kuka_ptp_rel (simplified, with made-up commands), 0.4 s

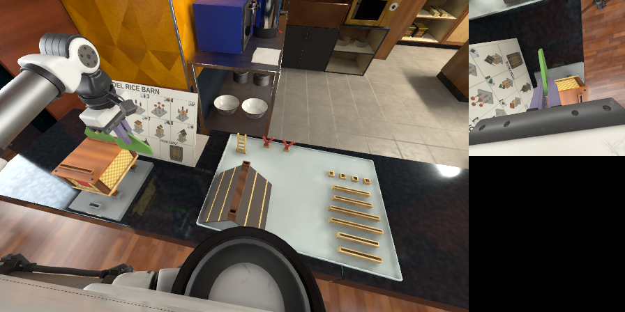R joints -103 104 78 104 73 98 91, 555 355 276, 1 0 -100, -100 9 -1, 5. Torso joints 665. Base. Head 8 52. Camera 244 10 650, 61 9 -79, 14 -99 0

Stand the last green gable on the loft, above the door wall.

PTP_REL {A1 -1.96, A2 -0.89, A3 1.18, A4 -12.75, A5 3.02, A6 2.24, A7 14.89}
GRIP(0.0)
